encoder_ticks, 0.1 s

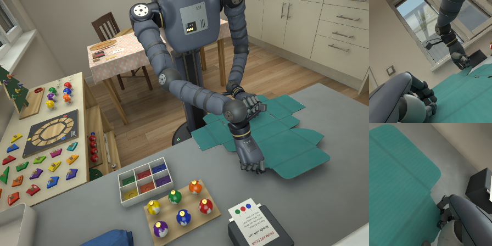R joints 55 2 -41 43 26 -68 20, 689 -89 779, -24 -2 -97, 97 9 -24, 33, tips 15 14 109, 15 80 110, 6 44 74, -10 40 66, -21 39 60. L joints -10 17 -40 99 -101 -37 110, 471 67 775, 82 -10 -56, -56 6 -83, 0, tips 15 -44 122, 21 -58 125, 4 -57 126, -13 -58 122, -28 -60 110. Torso joints 687. Base. Camera 1078 -374 1410, -74 17 -65, 36 92 -17
2676,2076,1587,2536,2342,1274,2280,33,15,14,109,15,80,110,6,44,74,-10,40,66,-21,39,60,1934,2239,1589,3175,898,1626,3294,0,15,-44,122,21,-58,125,4,-57,126,-13,-58,122,-28,-60,110,687,0,0,2048

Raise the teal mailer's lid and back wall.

2678,2074,1587,2529,2342,1277,2278,32,15,14,109,15,80,109,6,43,74,-10,40,67,-21,39,59,1939,2238,1586,3160,894,1624,3303,21,14,-22,127,21,-58,125,4,-57,126,-13,-58,122,-28,-60,110,686,0,0,2048
